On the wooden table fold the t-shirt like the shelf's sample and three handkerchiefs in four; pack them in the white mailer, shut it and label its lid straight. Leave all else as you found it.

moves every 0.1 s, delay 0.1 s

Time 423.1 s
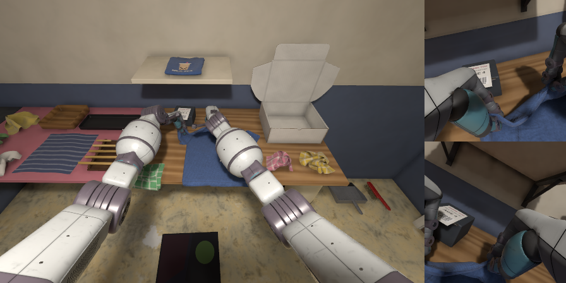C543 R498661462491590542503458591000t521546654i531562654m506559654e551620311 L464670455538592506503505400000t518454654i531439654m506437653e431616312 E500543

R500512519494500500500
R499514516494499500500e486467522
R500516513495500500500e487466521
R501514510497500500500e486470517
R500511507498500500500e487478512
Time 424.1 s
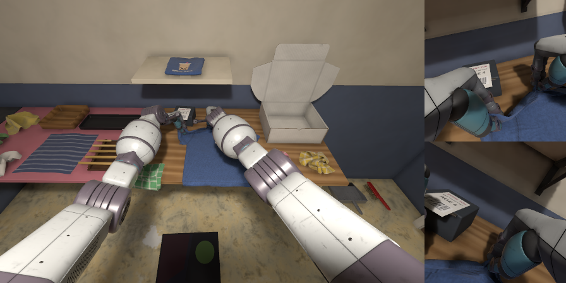C543 R498671471491594532502468595000t521546654i531562655m506559654e540601323 L464670455538592506503505400000t518454654i531439654m506437653e431616313 E500543

hold
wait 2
R500500503502500500500
R499501505505501501500
R499501506506501501500
R499502505506501500500e497497502
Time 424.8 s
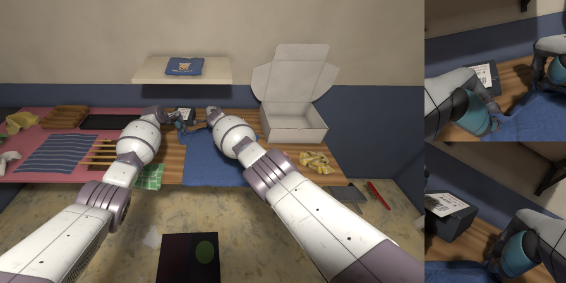C543 R497671472490593536503464593000t521546654i531562655m506559654e539600323 L464670455538592506503505400000t518454654i531439654m506437653e431616313 E500543

hold
R501500502502500500500
hold
hold
hold
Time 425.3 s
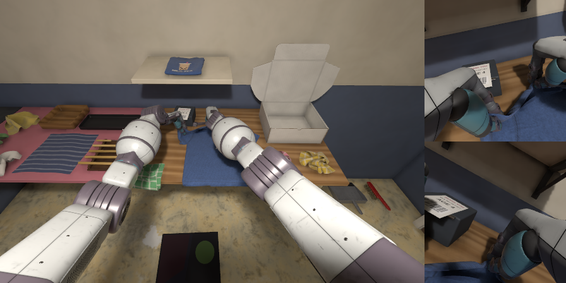C543 R497671474490591541504459591000t521546654i531562655m506559654e538599324 L464670455538592506503505400000t518454654i531439654m506437653e431616312 E500543

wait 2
R500499500t502518494i499490496m501497498
R500498500t501510496i499499499m500504499
R500497501t501496499i499512501m500514501
R500496501t501488499i499520501m500519501e503496502
R500496501t501486499i500521500m500515500e504496503
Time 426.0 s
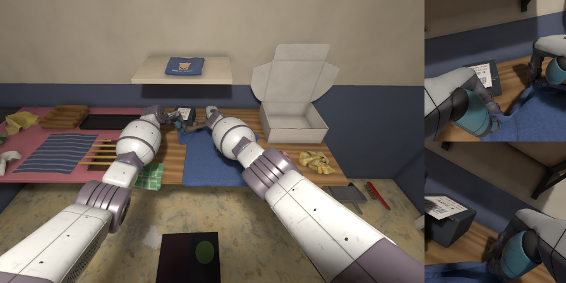C543 R497670474490591541504459591007t521543653i530570655m506571654e539599324 L464670455538592506503505400000t518454654i531439654m506437653e431616312 E500543

R500496501i500516499m500513500e504497502
R500495501t500495500i500506499e505498502
R500489502e510499502
R502483501i500499500e517502501
R503482499t500501500e521505499
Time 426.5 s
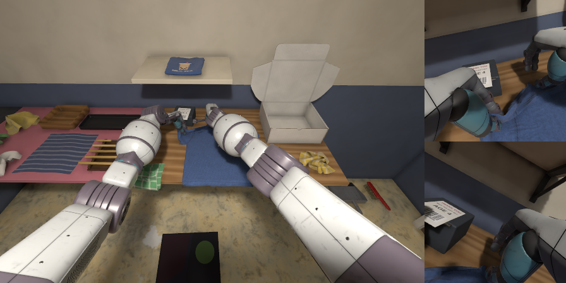C543 R498665474490591541504459591031t521532653i530584654m506583654e544598325 L464670455538592506503505400000t518454654i531439654m506437653e431616312 E500543

R503488498
hold
hold
hold
hold
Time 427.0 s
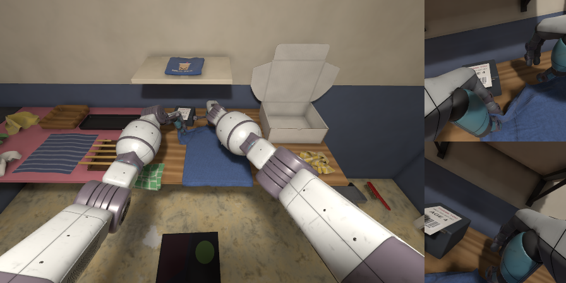C543 R498662474490591541504459591030t521533653i530583655m506583654e548600325 L464671455538592506503505400000t518454654i531439654m506437653e431616312 E500543

hold
hold
R507498495501500500500t500497500i500503500m500503500
R515496488502500500500t500495500i500505500m500505500
R527495480504501500500
R533491475505501500500
